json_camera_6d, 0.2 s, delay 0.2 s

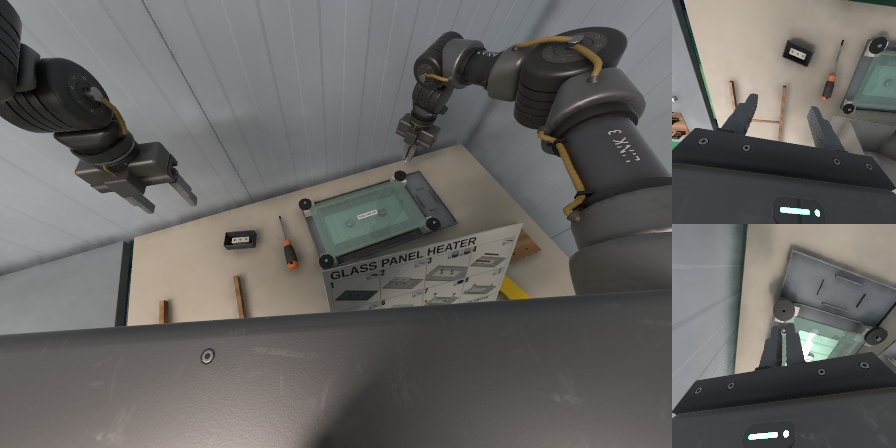R 236 -224 736, -1 49 87, 77 56 -31, 8. L -325 -42 438, 0 50 87, 98 -19 11, 70. Base. Camera 1511, 0 -49 -87
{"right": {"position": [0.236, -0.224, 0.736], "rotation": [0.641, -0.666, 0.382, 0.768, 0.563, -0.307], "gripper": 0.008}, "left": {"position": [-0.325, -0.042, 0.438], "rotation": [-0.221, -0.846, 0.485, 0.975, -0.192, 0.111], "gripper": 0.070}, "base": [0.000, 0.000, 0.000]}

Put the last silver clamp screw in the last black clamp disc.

{"right": {"position": [0.236, -0.204, 0.771], "rotation": [0.641, -0.666, 0.383, 0.768, 0.563, -0.307], "gripper": 0.000}, "left": {"position": [-0.324, -0.022, 0.471], "rotation": [-0.221, -0.846, 0.485, 0.975, -0.192, 0.110], "gripper": 0.070}, "base": [0.000, 0.000, 0.000]}
